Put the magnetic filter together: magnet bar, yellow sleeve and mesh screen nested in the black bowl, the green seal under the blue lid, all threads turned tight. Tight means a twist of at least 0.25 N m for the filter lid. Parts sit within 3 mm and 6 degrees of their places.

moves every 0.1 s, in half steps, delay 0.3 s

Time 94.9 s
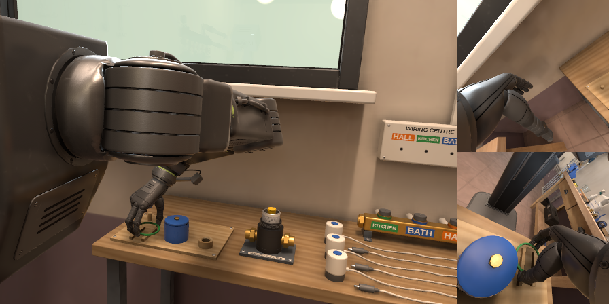C512 R454587443491599509438502421054t513504605i520570605m505570605r492535548l482535544e513518405 L406531467500600500485500401081t513510603i518411604m503410605r489410602l476412586e334481410

R501414497498522501500
R504412498496536502500
R514418498496544502500e544454476 Le503498501
R533430496495548502500e555460466
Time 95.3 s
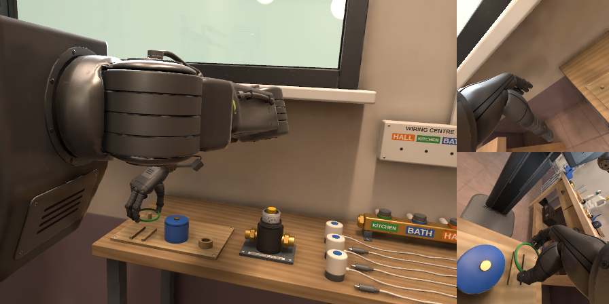C512 R454576443492599509435501424054t513504605i520570605m505570605r492535548l482535544e516511404 L406531467500600500485500401081t513510603i518411604m503410605r489410602l476412586e334481410

R555452495495550502500e565468455
R574474493494550501500e569484449
R584490492494550501500e569492444
R588496490494550501500e567498441
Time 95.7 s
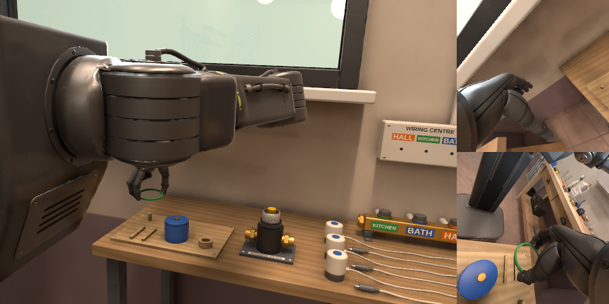C512 R458564443493599509418499443054t512504605i520570605m505570605r492535548l482535544e524505399 L406531467500600500485500401081t513510603i518411604m503410605r489410602l476412586e334481410

R588498490495550502500e564496438
R588500490495550502500
R589500492494550501500
R589498492494550501500
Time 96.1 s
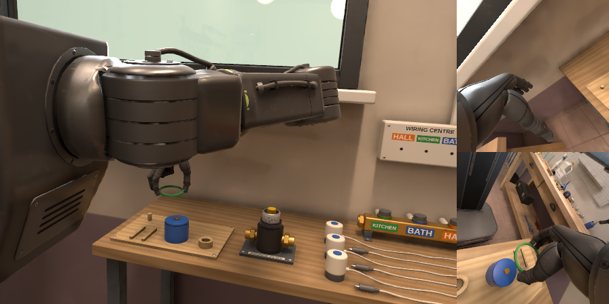C512 R471563442495600507405497468054t512504605i520570605m505570605r492535548l482535544e535503389 L406531467500600500485500401081t513510603i518411604m503410605r489410602l476412586e334481410

R589498492496550500500
R589498492496550500500e541494435
R589498492496550500500
R588498490494550501500
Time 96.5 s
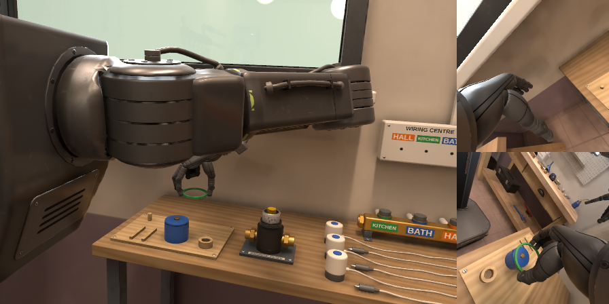C512 R486563441496600506400496495054t512504605i520570605m505570605r492535548l482535544e544503378 L406531467500600500485500401081t513510603i518411604m503410605r489410602l476412586e334481410

R588498490494550501500
R589500492496550500500
R589500492496550500500
R589500492496550500500e521500444
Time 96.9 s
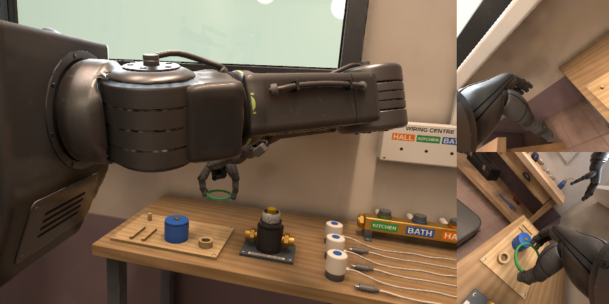C512 R500563440497600504403496523054t512504605i520570605m505570605r492535548l482535544e550503368 L406531467500600500485500401081t513510603i518411604m503410605r489410602l476412586e334481410

R588498490496546500500e517498450
R586498491496538500500
R578504493498526501500
R567510493
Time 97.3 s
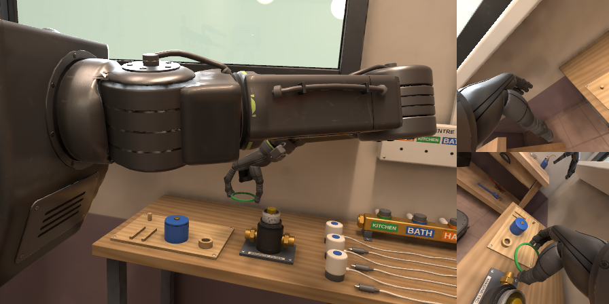C512 R515563439497600502413496549054t512504605i520570605m505570605r492535548l482535544e554503358 L406531467500600500485500401081t513510603i518411604m503410605r489410602l476412586e334481410

R546516494
R527518496
R512514497
R504510498
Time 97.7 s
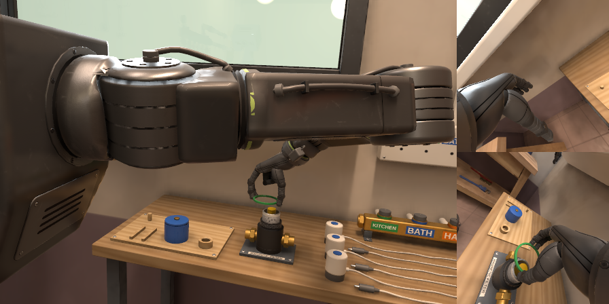C512 R526565438496600501419496559054t512504605i520570605m505570605r492535548l482535544e555505354 L406531467500600500485500401081t513510603i518411604m503410605r489410602l476412586e334481410

hold
hold
hold
hold
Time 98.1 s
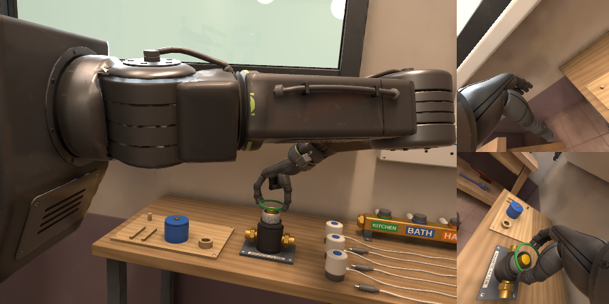C512 R528567438497600501419497559054t512504605i520570605m505570605r492535548l482535544e555505354 L406531467500600500485500401081t513510603i518411604m503410605r489410602l476412586e334481410

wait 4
R497500499
R499504498501500497500
R499510498
R499516498
R499524498
R499530498
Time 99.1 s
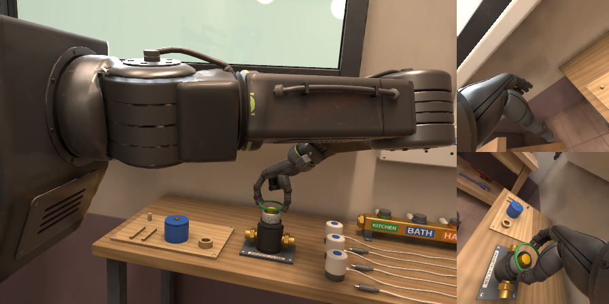C512 R528568438497600501419497558054t512504605i520570605m505570605r492535548l482535544e555505354 L406531467500600500485500401081t513510603i518411604m503410605r489410602l476412586e334481410

R499532498
R499532498
R497528499
R497524497
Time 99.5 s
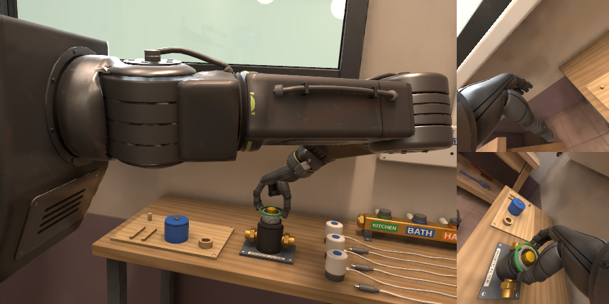C512 R528572438498600502419497558054t512504605i520570605m505570605r492535548l482535544e555507355 L406531467500600500485500401081t513510603i518411604m503410605r489410602l476412586e334481410

R497518497
R499514498
hold
hold
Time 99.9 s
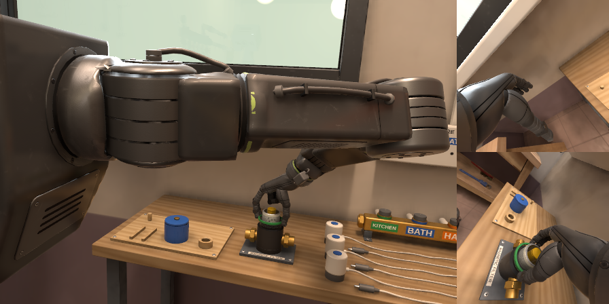C512 R528577438498600502419497559054t512504605i520570605m505570605r492535548l482535544e555508356 L406531467500600500485500401081t513510603i518411604m503410605r489410602l476412586e334481410

hold
hold
Rt500506500i500497500m500497499
R499496498t500502500i500499500m500499500
R499494498t500499500i500501500m500501500
